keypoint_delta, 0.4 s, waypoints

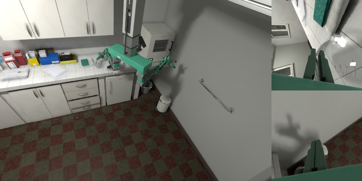R 777 1213 1724, 74 67 4, -1 7 -100, 0. L -527 1405 2012, -64 43 -63, 46 88 14, 9. Base. Camera 1512, 9 72 69, 99 -12 0

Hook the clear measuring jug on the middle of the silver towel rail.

R500500500499500505499501496 L514435500494515521501532519 B500500500
